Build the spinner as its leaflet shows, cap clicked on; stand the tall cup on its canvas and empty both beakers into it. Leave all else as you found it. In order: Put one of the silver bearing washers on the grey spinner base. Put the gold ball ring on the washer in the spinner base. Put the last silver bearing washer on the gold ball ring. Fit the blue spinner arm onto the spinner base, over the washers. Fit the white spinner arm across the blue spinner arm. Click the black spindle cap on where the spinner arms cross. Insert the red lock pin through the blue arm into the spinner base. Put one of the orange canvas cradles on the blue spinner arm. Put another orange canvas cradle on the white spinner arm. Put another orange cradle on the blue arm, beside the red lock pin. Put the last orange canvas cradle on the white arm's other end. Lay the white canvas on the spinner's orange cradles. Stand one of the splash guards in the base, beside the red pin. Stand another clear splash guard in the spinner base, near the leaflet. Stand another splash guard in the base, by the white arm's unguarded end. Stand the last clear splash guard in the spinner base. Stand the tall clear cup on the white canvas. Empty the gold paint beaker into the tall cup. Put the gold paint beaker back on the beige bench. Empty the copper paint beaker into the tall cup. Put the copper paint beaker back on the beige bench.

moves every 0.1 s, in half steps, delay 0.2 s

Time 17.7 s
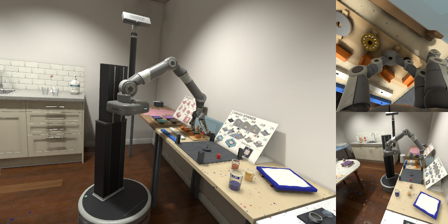C511 R575609654500600500580501440024t500474676i530600675m500522677r470600675e502477636

R504434437
R506456403
R509480387
R508496383
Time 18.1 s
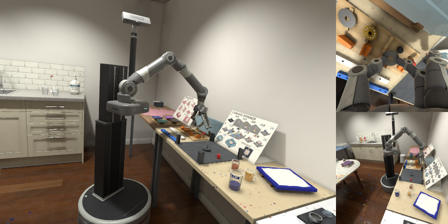C511 R577595638500600500580500440024t500474676i530603673m500522677r470603673e498468629

R508500383
R508500383
R509498381
R509498381
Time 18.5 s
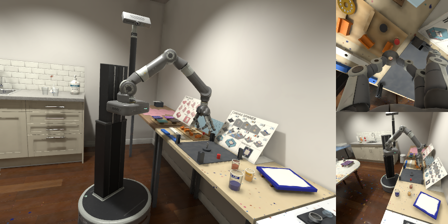C511 R579595612500600501580501440024t500474676i530603673m500522677r470603673e500466616

R509500381
R508500383
R508500383
R507500384
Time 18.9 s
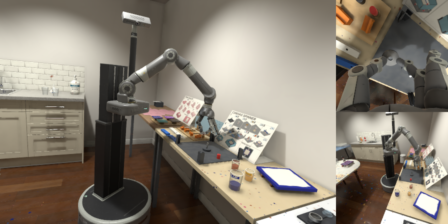C511 R581595586499600501580501440024t500474676i530603673m500522677r470603673e503467604

R507500391
R506504414498500499500
R504516448
R501518477
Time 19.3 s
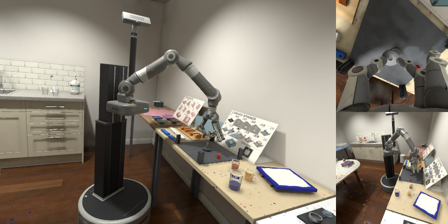C511 R582596565500600500580501440024t500474676i530603673m500522677r470603673e505471592

hold
R500500500
hold
R500500500
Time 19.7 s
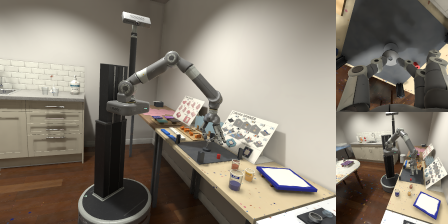C511 R583598563500600500580500440024t500474676i530603673m500522677r470603673e506472591

hold
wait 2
R502510501
R504520501
R502524501
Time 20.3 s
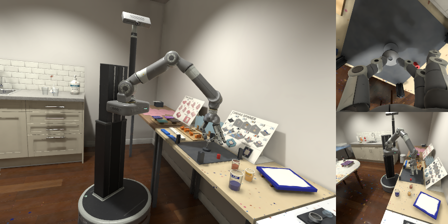C511 R583599563500600500580500440024t500474676i530603673m500522677r470603673e507473591

R502524501
R500534500
R500546500
R500542500
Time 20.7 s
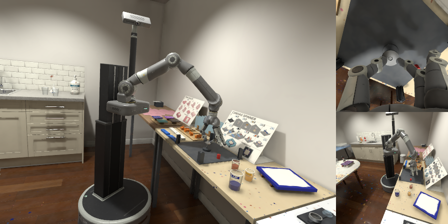C511 R583605564500600500580500440024t500474676i530603673m500522677r470603673e509477590

R498530499
R498514499
R498506499t500506498i500506496m500490497r500506496
Rt500504498m500494498
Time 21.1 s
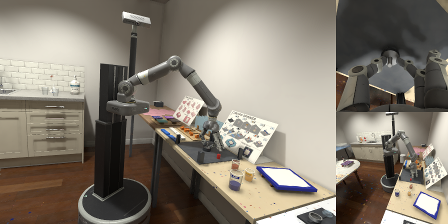C511 R583612564499600500580500440024t500474676i530603673m500521677r470603673e512480589

Rt500499500i500512491m500501500r500512491
Rt500496500i500519485m500506500r500519485
Rt500495501i500518486m500507501r500518486
hold
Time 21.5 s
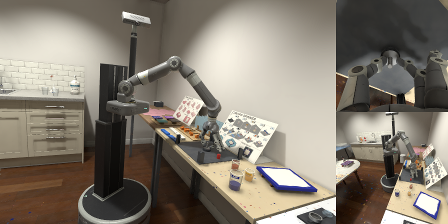C511 R583613563500600500580500440024t500474675i530607671m500522677r470607671e512480589

Ri500508493r500508493
Rt500498500i500507494m500501500r500507494
Rt500498500i500503497r500503497
Ri500505496r500505496
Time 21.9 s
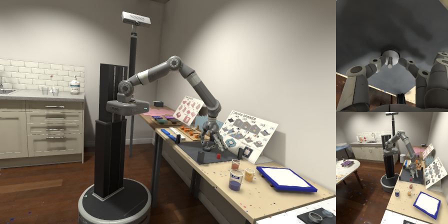C511 R583613563500600500580500440034t500470676i530619662m500528678r470619662e512480589

Ri500503497r500503497
Rt500501500
Rt500501500
R500496500m500499500
